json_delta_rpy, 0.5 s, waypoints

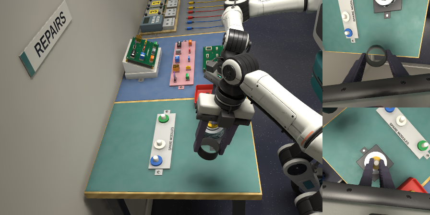R 491 58 74, 31 20 -93, 56 -83 1, 16. L 520 230 134, 31 0 -95, -95 2 -31, 57. Camera 543 769 773, 11 -74 -66, -99 -1 -16

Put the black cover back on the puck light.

{"right": {"position": {"x": 0.1, "y": -0.1, "z": -7.0}, "grip": 0.30}, "left": {"position": {"x": -0.2, "y": 0.1, "z": 0.0}, "grip": 0.37}}
